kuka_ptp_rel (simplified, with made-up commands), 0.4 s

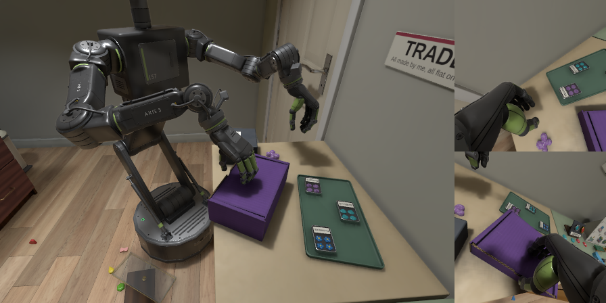R joints 68 34 -61 88 53 -76 32, 595 -145 95, -6 -2 -100, 96 26 -6, 54, tips 15 13 124, 21 82 126, 4 81 126, -13 81 122, -27 84 109. L joints 73 16 -53 70 37 -96 78, 648 119 140, -1 -27 -96, -79 -59 18, 22, tips 15 -28 125, 21 -65 125, 4 -66 125, -13 -66 122, -27 -68 109. Torso joints 434. Base. Camera 880 -519 481, -53 63 -56, 76 65 0

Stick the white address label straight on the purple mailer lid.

R: PTP_REL {A1 -0.20, A2 6.25, A3 2.07, A4 12.36, A5 -2.52, A6 0.66, A7 5.92}
R: GRIP(53.6)
L: PTP_REL {A1 -0.13, A2 0.08, A3 -0.01, A4 0.17, A5 -0.03, A6 0.03, A7 0.08}
L: GRIP(22.2)
SET_torso({t1 1.0})
